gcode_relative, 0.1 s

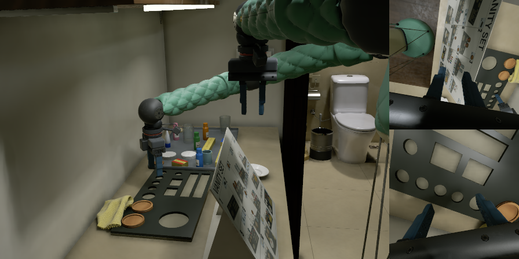R 842 -300 88, 1 0 -100, -37 93 0, 75. L 568 53 382, 0 0 -100, 97 -24 -1, 30. Base. Camera 740 920 620, -3 -95 -31, -100 5 -4

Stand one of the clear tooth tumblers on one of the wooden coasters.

T1 G91 G1 X-5.9 Y-22.5 Z3.1 A-0.1 B0.6 C0.5 S78.3
